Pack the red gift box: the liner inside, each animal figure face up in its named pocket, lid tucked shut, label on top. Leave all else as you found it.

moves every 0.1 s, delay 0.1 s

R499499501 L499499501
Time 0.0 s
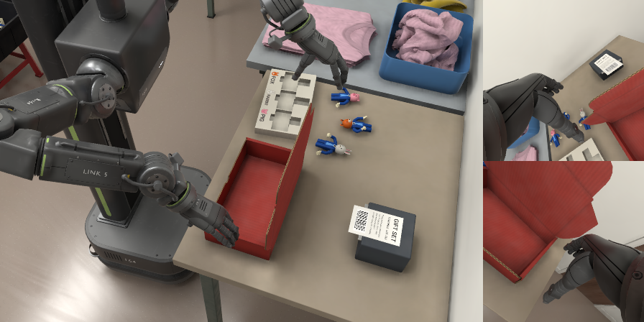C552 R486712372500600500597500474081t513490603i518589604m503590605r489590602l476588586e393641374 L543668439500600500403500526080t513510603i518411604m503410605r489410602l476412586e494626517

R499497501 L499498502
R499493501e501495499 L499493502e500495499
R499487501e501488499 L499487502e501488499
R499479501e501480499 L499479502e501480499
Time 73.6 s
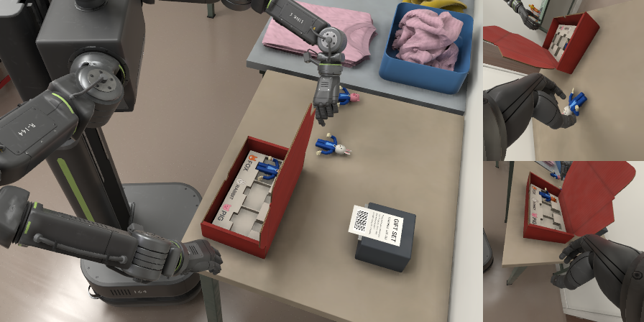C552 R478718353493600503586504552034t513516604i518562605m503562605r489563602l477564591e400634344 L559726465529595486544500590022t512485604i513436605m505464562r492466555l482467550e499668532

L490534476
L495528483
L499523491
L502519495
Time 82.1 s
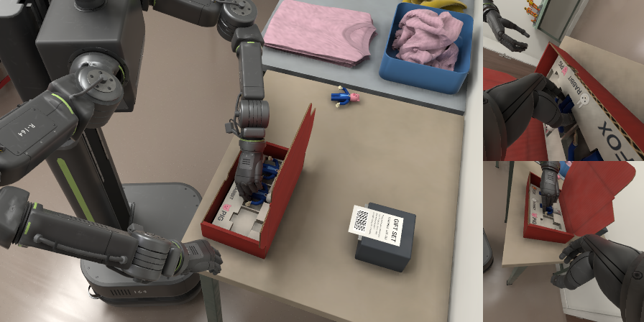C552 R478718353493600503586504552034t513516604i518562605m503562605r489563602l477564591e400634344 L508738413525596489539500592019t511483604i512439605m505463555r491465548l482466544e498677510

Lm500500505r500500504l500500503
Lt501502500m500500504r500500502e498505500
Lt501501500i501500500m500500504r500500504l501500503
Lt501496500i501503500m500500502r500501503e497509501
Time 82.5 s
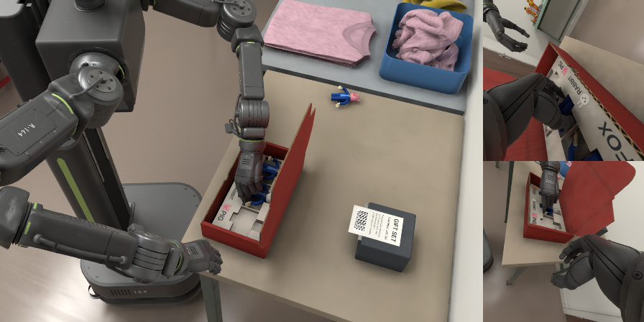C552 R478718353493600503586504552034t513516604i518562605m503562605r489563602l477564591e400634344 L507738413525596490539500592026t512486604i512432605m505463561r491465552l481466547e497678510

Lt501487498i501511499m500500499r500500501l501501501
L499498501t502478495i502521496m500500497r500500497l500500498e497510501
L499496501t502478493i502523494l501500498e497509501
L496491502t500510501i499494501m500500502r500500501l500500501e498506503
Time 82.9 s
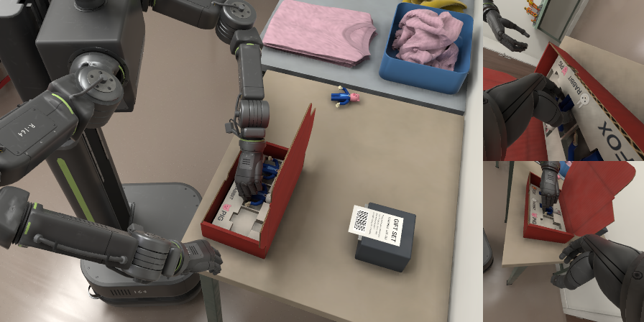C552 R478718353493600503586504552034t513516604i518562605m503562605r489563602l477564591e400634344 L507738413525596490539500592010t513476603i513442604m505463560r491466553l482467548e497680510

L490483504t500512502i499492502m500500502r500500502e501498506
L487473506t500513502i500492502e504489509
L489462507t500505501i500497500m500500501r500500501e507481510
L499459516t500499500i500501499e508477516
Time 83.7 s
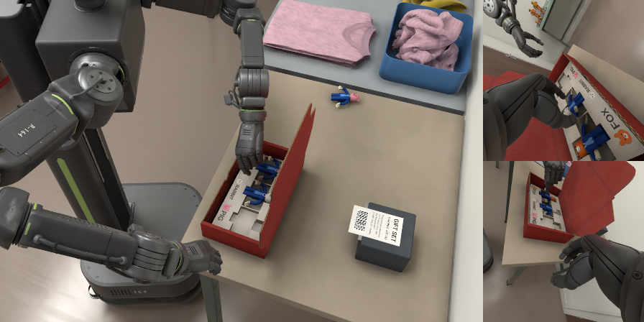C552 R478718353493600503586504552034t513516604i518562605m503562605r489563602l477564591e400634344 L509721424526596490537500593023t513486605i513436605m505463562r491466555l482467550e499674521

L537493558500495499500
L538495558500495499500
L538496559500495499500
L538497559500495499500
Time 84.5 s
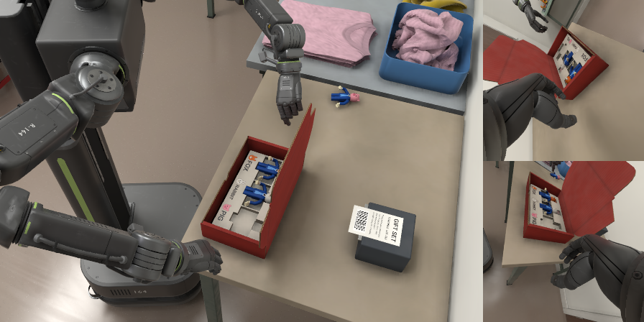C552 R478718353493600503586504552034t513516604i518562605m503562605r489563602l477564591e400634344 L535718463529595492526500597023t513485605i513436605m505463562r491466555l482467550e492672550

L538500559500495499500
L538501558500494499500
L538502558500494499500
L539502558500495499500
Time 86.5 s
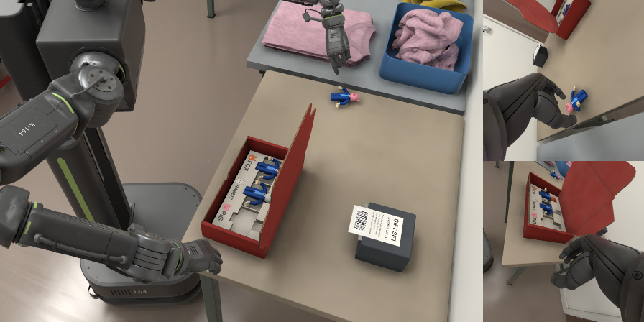C552 R478718353493600503586504552034t513516604i518562605m503562605r489563602l477564591e400634344 L572722516533595497509500600023t513485605i513436605m505463562r491466555l482467550e491672553

hold
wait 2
L498510491500501500500
L498522482500502500500
L497534472500503500500
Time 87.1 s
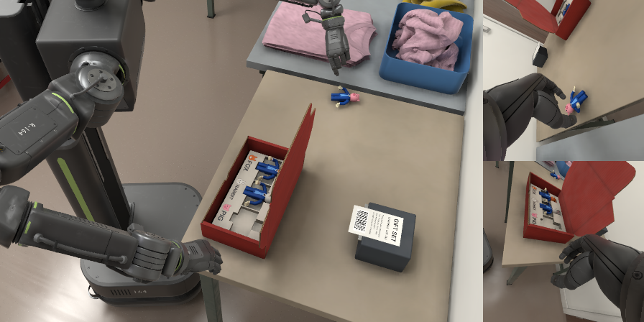C552 R478718353493600503586504552034t513516604i518562605m503562605r489563602l477564591e400634344 L572724514533595497510500600023t513485605i513436605m505463562r491466555l482467550e491672553

L497538469500504500500
L498535474
L500529482
L502522491
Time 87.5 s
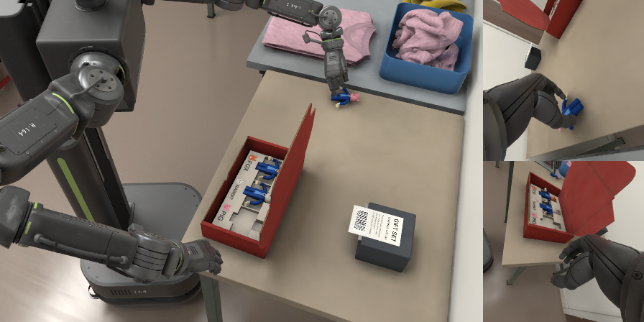C552 R478718353493600503586504552034t513516604i518562605m503562605r489563602l477564591e400634344 L572736505532595496514500599023t513485605i513436605m505463562r491466555l482467550e493677545

L503518496
L503512499
L501506500
hold
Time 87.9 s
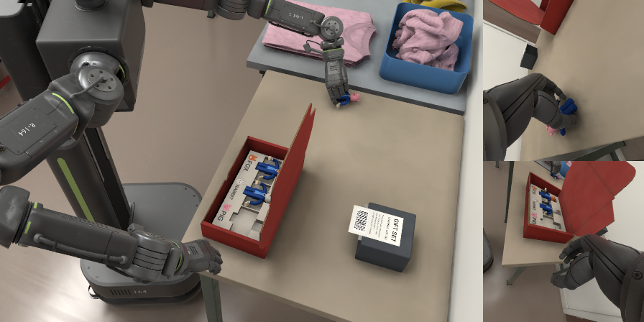C552 R478718353493600503586504552034t513516604i518562605m503562605r489563602l477564591e400634344 L573742503532595496514500599023t513485605i513436605m505463562r491466555l482467550e494680538

hold
Lt500497500i500503500
Lt500495500i500505500
Li500505500
Lt500495500i500506500
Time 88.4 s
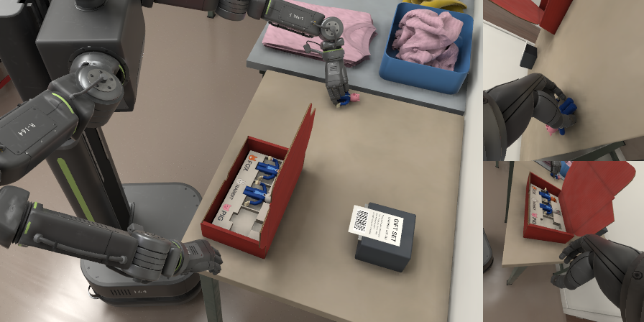C552 R478718353493600503586504552034t513516604i518562605m503562605r489563602l477564591e400634344 L573742503532595496514500599020t512484605i513438605m505463562r491466555l482467550e494680537

Lt500495500i500506500
Lt500495500i500506500
Lt500494500i500506500
Lt501489497i502511497m500500499
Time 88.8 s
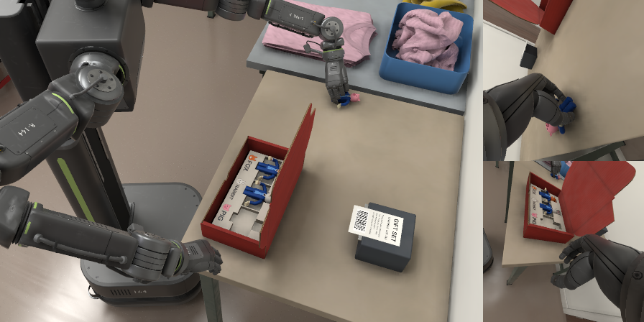C552 R478718353493600503586504552034t513516604i518562605m503562605r489563602l477564591e400634344 L573742503532595496514500599013t512479605i512443606m506463562r491466555l482467550e494680537

Lt502479493i504522492m500500497r500500498l501500498
Lt503475490i505526489
Lt502478492i504522491m500500497r500500498
Lt503476491i505525489m500500497r500500498l501500498
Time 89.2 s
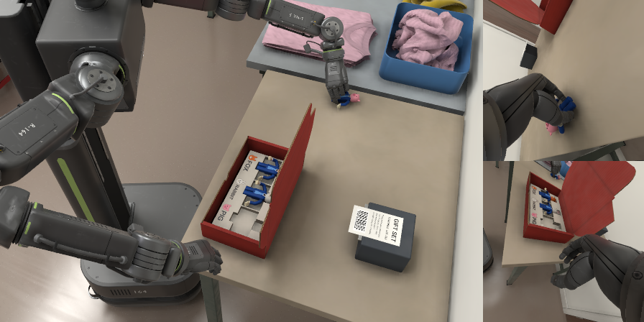C552 R478718353493600503586504552034t513516604i518562605m503562605r489563602l477564591e400634344 L573742503532595496514500599010t513477604i512445606m506463560r491466553l482467548e494680537

Lt502479493i503522491r500500498
Lt503476491i503524490m500500497r500500498l500500498
Lt503478492i504521491r500500498l500500498
Lt501486496i502514496m500500498r500500498
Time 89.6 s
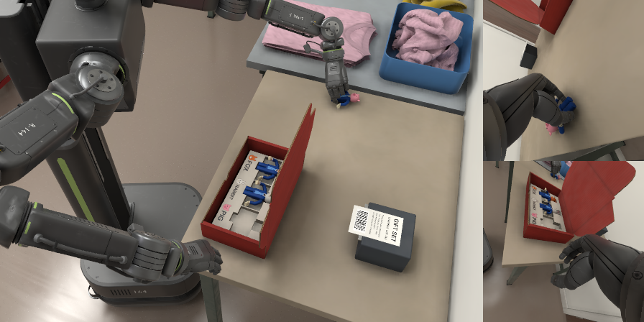C552 R478718353493600503586504552034t513516604i518562605m503562605r489563602l477564591e400634344 L573742503532595496514500599011t512478604i514445605m506463556r492466551l482467546e494680537

Lt502484495i501516494m500500498r500500498l500499498
Lt502486496i502513496m500500498r500499498
hold
Lm500499499r500499499l500499499
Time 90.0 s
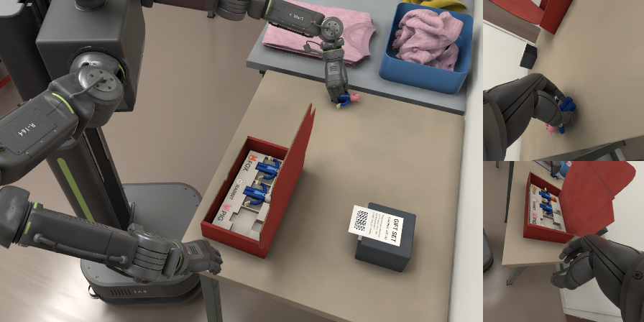C552 R478718353493600503586504552034t513516604i518562605m503562605r489563602l477564591e400634344 L573742503532595496514500599011t513478604i513445605m506463554r492466549l482466544e494680537

L499498500m500499499r500499499
L499487501
L499474500
L495462498
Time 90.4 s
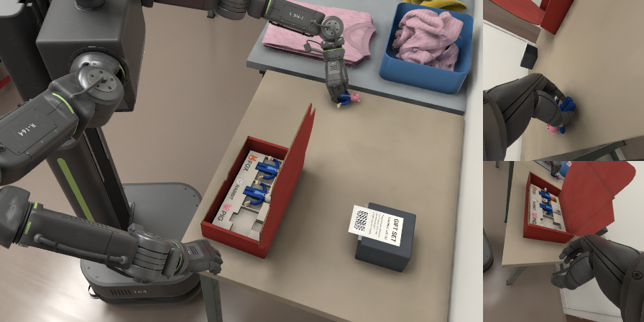C552 R478718353493600503586504552034t513516604i518562605m503562605r489563602l477564591e400634344 L573740503532595496514500599012t513478604i513445605m506462553r492465548l482465543e494680538

L488458495499501500500
L472464485499502500500
L457472476499503501500t501484495i502516494r500499499
L446480467500504501500t501481494i503519493
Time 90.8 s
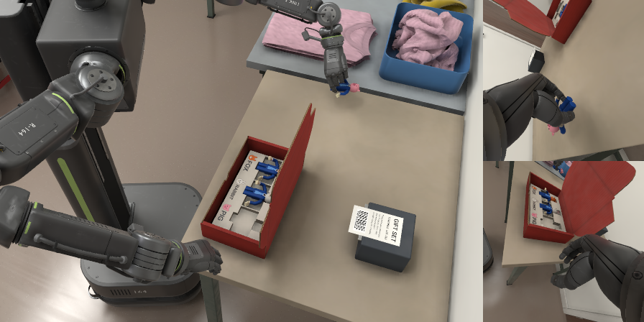C552 R478718353493600503586504552034t513516604i518562605m503562605r489563602l477564591e400634344 L568728500533594495515500599012t513478604i513445605m506462553r492465548l482465543e492675548

L441483463500504501500t502478493i504521492
L441484460499504501500t502475491i504524490
L442485458499504502500t503472489i505526488
L444486456499504502500i502528487
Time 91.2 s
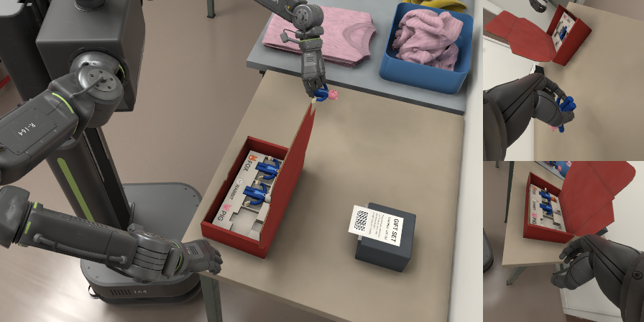C552 R478718353493600503586504552034t513516604i518562605m503562605r489563602l477564591e400634344 L550722488532595495519499598011t511477604i517445605m506462553r492464547l482465543e487672559

L446487454500504502500t506472489
L448487452500504501500
L449488450500504501500
L451488448499504501500
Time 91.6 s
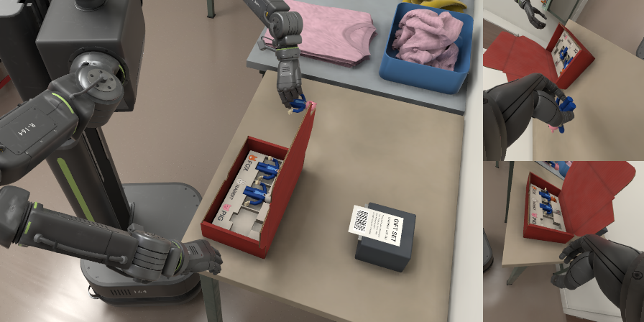C552 R478718353493600503586504552034t513516604i518562605m503562605r489563602l477564591e400634344 L533718472530595494523499597011t512478604i514446605m506462553r492464547l482465543e487669560

L453490446499504501500e517493472
L456491444499504501500t504474491i503524490
L459492442500505501500t504478492i502521492
L462493440500504501500t504480493i502519493
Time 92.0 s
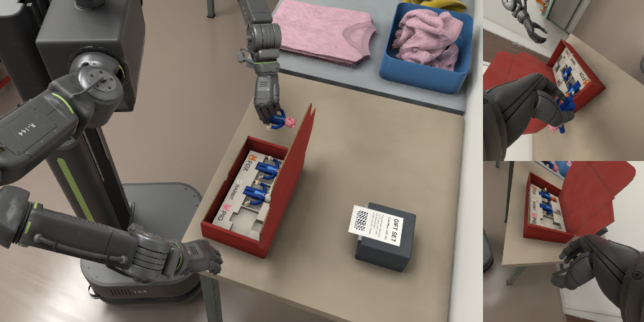C552 R478718353493600503586504552034t513516604i518562605m503562605r489563602l477564591e400634344 L518715454529595492527500596011t513478604i513446605m506462553r492464547l482465543e492667552

L465494439500504501500t504478492i504520492
L468496437499504501500t502481494i503518494
L471497436499504501500t501478493i504521492e511501439
L474499434499504501500t501475491i503524490e507501435
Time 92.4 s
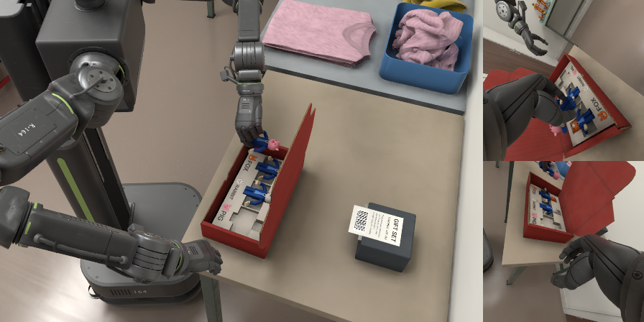C552 R478718353493600503586504552034t513516604i518562605m503562605r489563602l477564591e400634344 L506713433527596491532499595011t515478604i513445605m506462553r492464547l482465543e498667534

L477501433499504500500t501473489i503526488e502503433
L479504433499504500500t503472488i501528486e495515432
L481505435499503500500t505472489e489519434
L484506443499503500500i503528487e487515442
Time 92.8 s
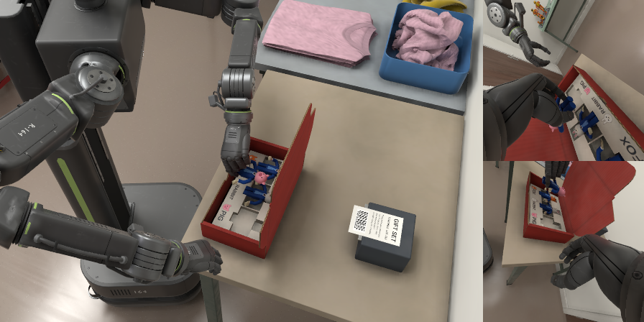C552 R478718353493600503586504552034t513516604i518562605m503562605r489563602l477564591e400634344 L499714410526596490536500593011t512477604i514445605m506462553r492464547l482465543e500668512

L487505455
L492504472
hold
Lt503474490i504524490
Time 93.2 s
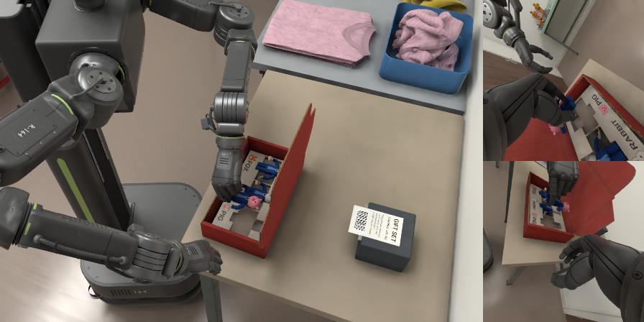C552 R478718353493600503586504552034t513516604i518562605m503562605r489563602l477564591e400634344 L495716396526596489538500593011t514478604i513446605m506462553r492464547l482465543e496672496

Lt502483495i502516495
L499500501500501500500t502487496i502512496
Lt501487496
hold
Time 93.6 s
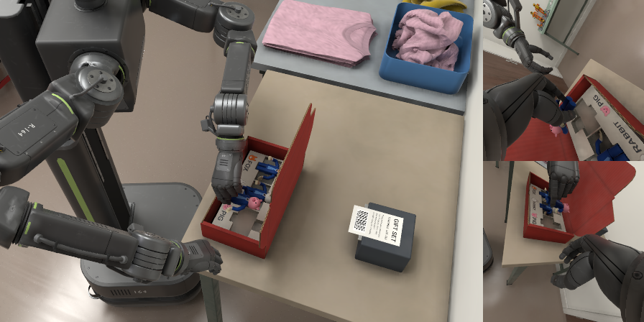C552 R478718353493600503586504552034t513516604i518562605m503562605r489563602l477564591e400634344 L495716395526596489538500592012t515478604i512445605m506462553r492464547l482465543e496672495

L499499501
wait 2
Lt499487497
L500499501
hold
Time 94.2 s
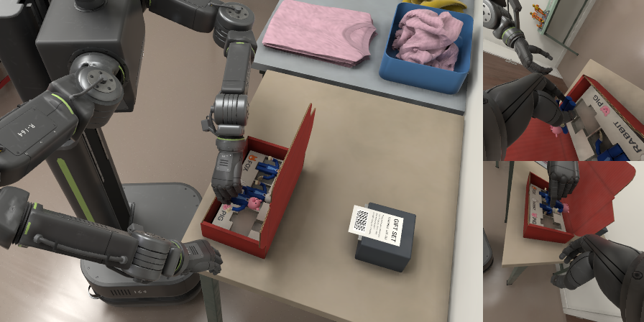C552 R478718353493600503586504552034t513516604i518562605m503562605r489563602l477564591e400634344 L495716395525596489539500592012t515478604i512445605m506462553r492464547l482465543e496672495

hold
hold
L502514500500501500500
L506529498501503501500
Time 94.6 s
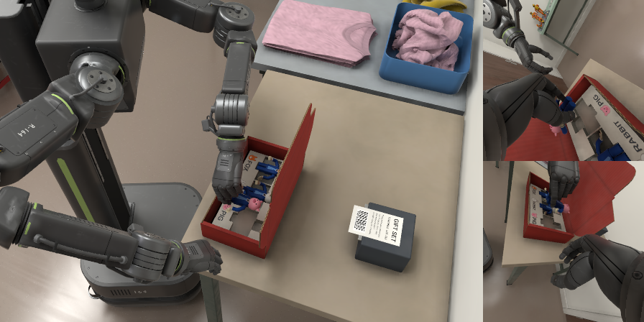C552 R478718353493600503586504552034t513516604i518562605m503562605r489563602l477564591e400634344 L496716395525596489539500592012t514478604i513445605m506462553r492464547l482465543e496672495

L508542496501504502500
L509546495501505501500t500485496i503515496
L507539497t500482494i503517494
L504529499500502500500t500479493i503520492e490519491
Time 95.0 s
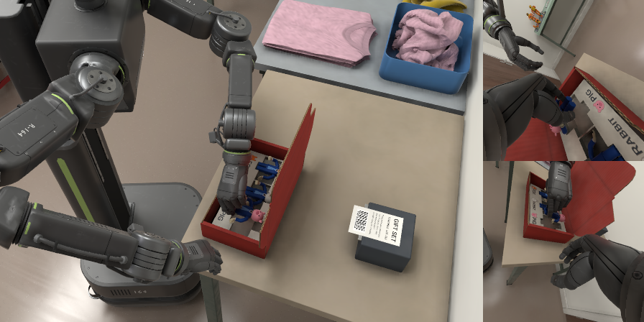C552 R478718353493600503586504552034t513516604i518562605m503562605r489563602l477564591e400634344 L498728394523597489542500591012t514478604i513445605m506462553r492464547l482465543e493679492

L501520500t501477492i503523491e491517495
L500516501t502479493i504521492e491517498
L499511501t501487496i502513496
hold
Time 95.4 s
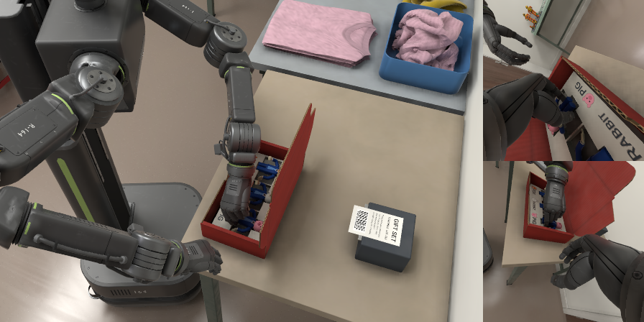C552 R478718353493600503586504552034t513516604i518562605m503562605r489563602l477564591e400634344 L499736393523597489544500590011t512478604i513445605m506462553r492464547l482465543e490685491

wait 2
Lt501489498i501510498
L500499501t500496499i500503499
Lt500501500i500499500
Lt500501500i500499500
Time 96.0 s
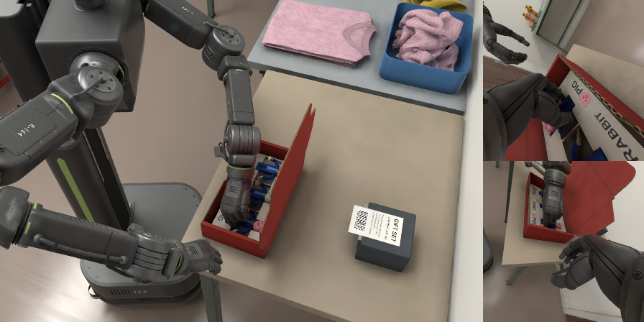C552 R478718353493600503586504552034t513516604i518562605m503562605r489563602l477564591e400634344 L499738393523597489544500590013t512479604i512444605m506462553r492464547l482465543e489686491

Lt500502500i500499500
Lt500502500i500498500
Lt500505500i500494500m500500501r500501501l500500501
Li500493500m500501505l500501503
Li500495500m500502506r500502505
Li500498500m500501506r500501504l501501504
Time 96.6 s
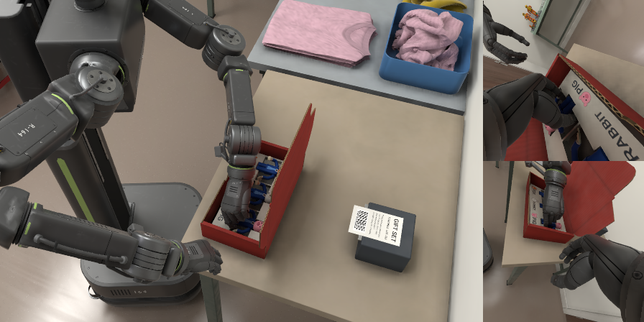C552 R478718353493600503586504552034t513516604i518562605m503562605r489563602l477564591e400634344 L500738393523597489544500590021t512484604i512438605m506463554r492465548l482466544e489686491

Lm500500505
Lr500500502l500501503
Ll500501502
Lr500500502
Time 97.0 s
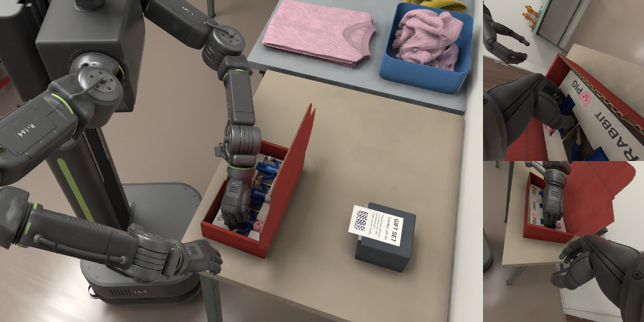C552 R478718353493600503586504552034t513516604i518562605m503562605r489563602l477564591e400634344 L500738393523597489544500590023t512485604i512436605m506464562r492466552l482467549e489686491

hold
L499497501r500500502l500500501
L498493501
L492485504
L487477506
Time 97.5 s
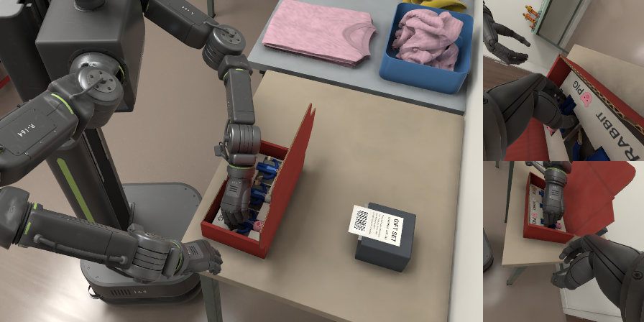C552 R478718353493600503586504552034t513516604i518562605m503562605r489563602l477564591e400634344 L499737393523597489544500590023t512485604i512436605m506463562r492466555l482468550e489686491

L487464506
L490454505
L494451503
L496456502
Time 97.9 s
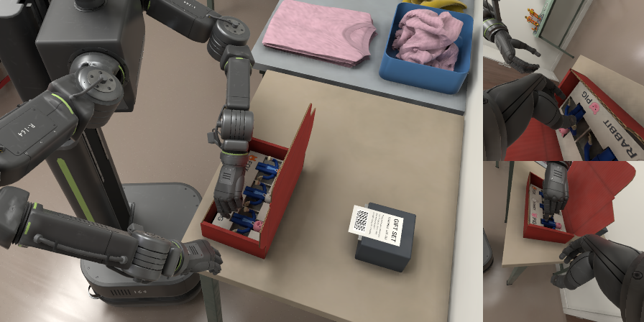C552 R478718353493600503586504552034t513516604i518562605m503562605r489563602l477564591e400634344 L496725395523597489544500590023t512485604i512436605m506463562r492466555l482468550e492682493

L497470501
hold
L498494501
hold
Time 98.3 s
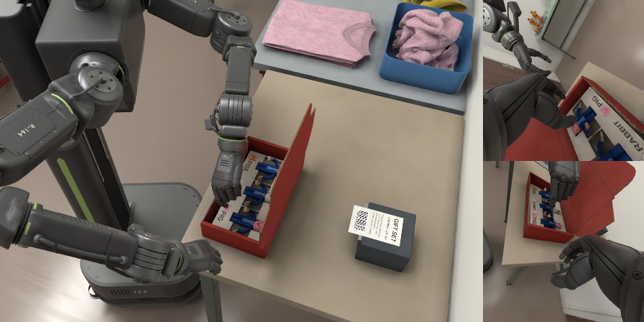C552 R478718353493600503586504552034t513516604i518562605m503562605r489563602l477564591e400634344 L495716395523597489544500590023t512485604i512436605m506463562r492466555l482468550e494676494

hold
hold
B499500497
B498499488
B496497474
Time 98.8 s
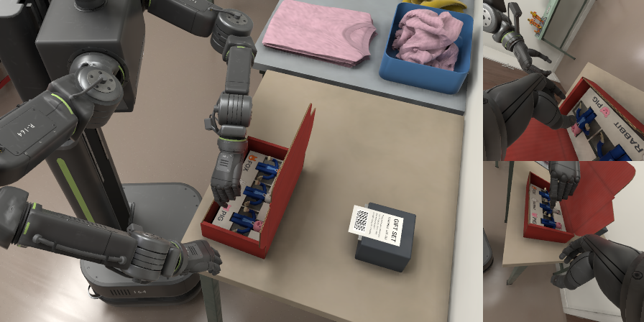C552 R477718352493600503586504551034t513516604i518562605m503562605r489563602l477564591e399634344 L494715394523597489544500590023t512485604i512436605m506463562r492466555l482468550e494676494

B493495461
B490494450
B488493440
B487493432
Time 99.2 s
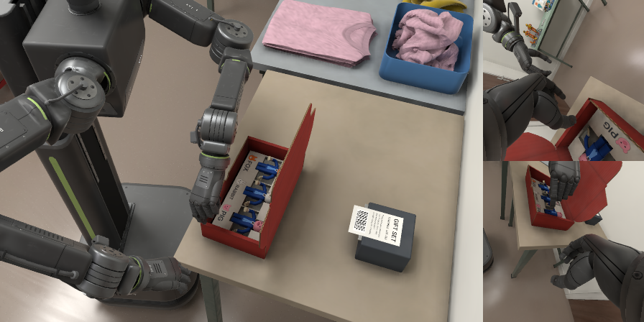C552 R459718342494600504592504540034t513516604i518562605m503562605r489563602l477564591e384634344 L481716382521597486555500583023t512485604i512436605m506463562r492466555l482468550e494676482

B486492427
L500499502 B486492425
B486492425
B487493428
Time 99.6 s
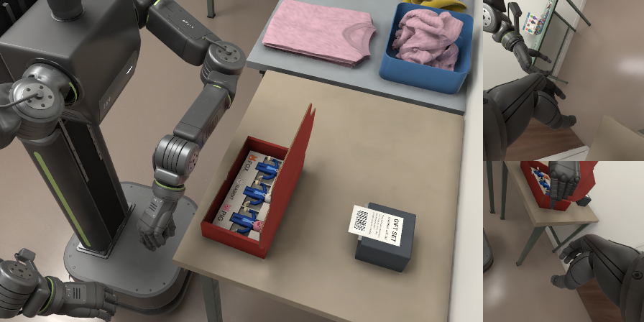C552 R425718331495600505598504519034t513516604i518562605m503562605r489563602l477564591e353634349 L456715365518597482572500569023t512485604i512436605m506463562r492466555l482468550e490676460

B487493434
B489493442
B491494451
B493496463
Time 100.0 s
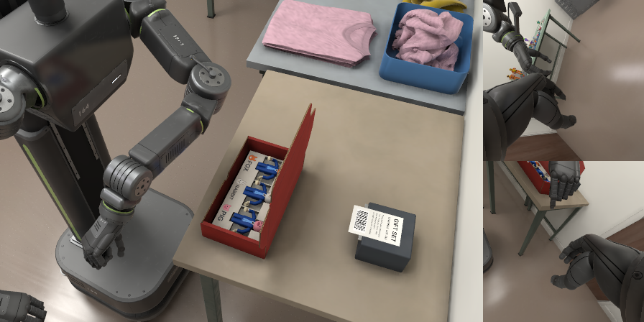C552 R394718327496600506600504500034t513516604i518562605m503562605r489563602l477564591e325634359 L431715355514597479584500554023t512485604i512436605m506463562r492466555l482468550e482676441

B495498476
B498499489
hold
hold
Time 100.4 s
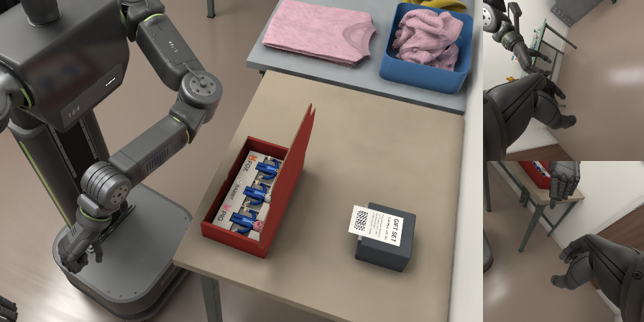C552 R384718328496600506600504494034t513516604i518562605m503562605r489563602l477564591e315634365 L422715353513597478587500549023t512485604i512436605m506463562r492466555l482468550e478676434

hold
hold
hold
hold
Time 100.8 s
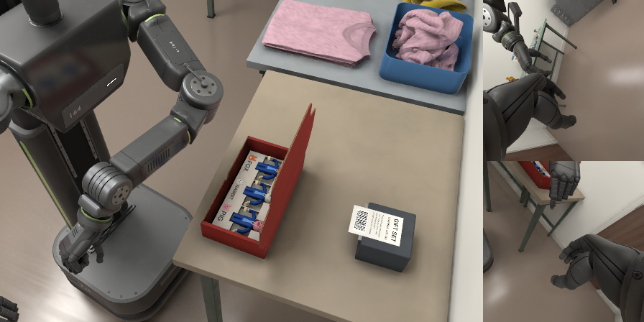C552 R385718327496600506600504494034t513516604i518562605m503562605r489563602l477564591e315634365 L422715352513597478587500549023t512485604i512436605m506463562r492466555l482468550e478676434

hold
hold
Lt511495501i500492500m499500504r500500501
Lt532479496i502477498m498494524r500502511l500500504
Lt543462483i504455485m497460542r497483538l498496520
